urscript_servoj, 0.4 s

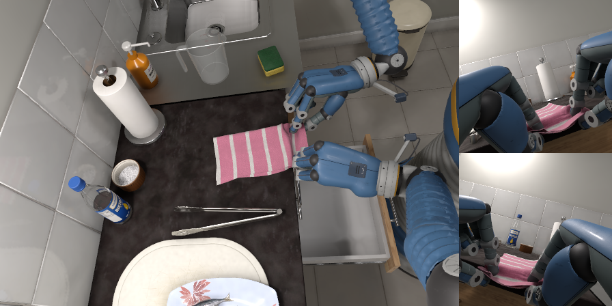R joints 99 21 33 129 -21 92 -27, 620 -50 922, 63 38 -68, 74 -1 67, 0, tips 27 50 197, 32 79 199, 11 70 114, -18 66 101. L joints 96 24 33 128 -26 91 -30, 622 59 917, 65 -38 -66, -71 1 -70, 0, tips 22 -52 196, 32 -75 197, 11 -72 101, -18 -69 90. Torso joints 289. Camera 645 490 1774, 18 -48 -86, -98 0 -20
servoj([1.7265, 0.3704, 0.5697, 2.2466, -0.3665, 1.5987, -0.4683]) # right
rq_move(255) # right
set_thumb([0.027, 0.050, 0.197]) # right
set_index([0.032, 0.079, 0.199]) # right
set_middle([0.011, 0.070, 0.114]) # right
set_ring([-0.018, 0.066, 0.101]) # right
servoj([1.6787, 0.4269, 0.5831, 2.2281, -0.4600, 1.5862, -0.5253]) # left
rq_move(255) # left
set_thumb([0.022, -0.052, 0.196]) # left
set_index([0.032, -0.075, 0.197]) # left
set_middle([0.011, -0.072, 0.101]) # left
set_ring([-0.018, -0.069, 0.090]) # left
set_torso([0.289])

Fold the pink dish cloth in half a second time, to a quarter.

servoj([1.7829, 0.3773, 0.5832, 2.2951, -0.3275, 1.5986, -0.4933]) # right
set_index([0.032, 0.075, 0.198]) # right
set_middle([0.011, 0.070, 0.113]) # right
servoj([1.7513, 0.4472, 0.5889, 2.2851, -0.4259, 1.5647, -0.5450]) # left
set_thumb([0.028, -0.060, 0.195]) # left
set_index([0.034, -0.066, 0.194]) # left
set_middle([0.011, -0.072, 0.102]) # left
set_ring([-0.018, -0.069, 0.091]) # left
